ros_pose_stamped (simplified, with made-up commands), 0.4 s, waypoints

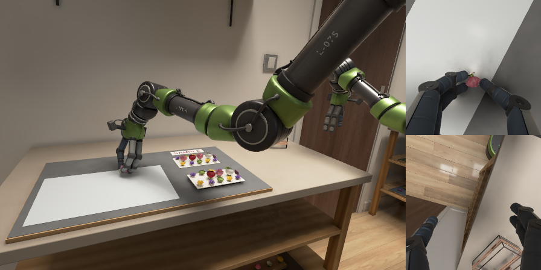R 559 -247 124, -1 0 -100, -42 91 0, 123, tips 0 -71 145, 12 70 146, -12 70 146. L 563 588 34, -25 28 -93, 90 42 -12, 19, tips 0 19 146, 12 -17 147, -12 -16 147. Base. Camera -140 607 337, 90 -35 -28, -35 -94 4
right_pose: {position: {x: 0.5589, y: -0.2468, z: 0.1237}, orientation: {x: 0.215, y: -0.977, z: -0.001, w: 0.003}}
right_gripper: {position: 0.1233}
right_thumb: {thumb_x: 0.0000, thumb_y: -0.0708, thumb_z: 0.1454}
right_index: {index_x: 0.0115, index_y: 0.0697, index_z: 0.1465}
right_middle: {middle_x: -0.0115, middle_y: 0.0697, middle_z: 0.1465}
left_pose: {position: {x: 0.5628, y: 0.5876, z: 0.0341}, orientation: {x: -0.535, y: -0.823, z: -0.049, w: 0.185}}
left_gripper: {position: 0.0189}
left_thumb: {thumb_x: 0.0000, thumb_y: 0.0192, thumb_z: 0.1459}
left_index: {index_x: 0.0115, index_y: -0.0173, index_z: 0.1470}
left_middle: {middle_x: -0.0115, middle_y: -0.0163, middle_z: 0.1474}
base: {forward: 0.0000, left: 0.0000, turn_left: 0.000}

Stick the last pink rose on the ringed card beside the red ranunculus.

right_pose: {position: {x: 0.5593, y: -0.2468, z: 0.1230}, orientation: {x: 0.215, y: -0.977, z: -0.002, w: 0.002}}
right_gripper: {position: 0.1242}
right_thumb: {thumb_x: 0.0000, thumb_y: -0.0710, thumb_z: 0.1453}
right_index: {index_x: 0.0115, index_y: 0.0704, index_z: 0.1467}
right_middle: {middle_x: -0.0115, middle_y: 0.0704, middle_z: 0.1467}
left_pose: {position: {x: 0.5628, y: 0.5876, z: 0.0481}, orientation: {x: -0.537, y: -0.822, z: -0.049, w: 0.185}}
left_gripper: {position: 0.0036}
left_thumb: {thumb_x: 0.0000, thumb_y: 0.0150, thumb_z: 0.1441}
left_index: {index_x: 0.0115, index_y: -0.0133, index_z: 0.1456}
left_middle: {middle_x: -0.0115, middle_y: -0.0129, middle_z: 0.1459}
base: {forward: 0.0001, left: 0.0001, turn_left: 0.000}
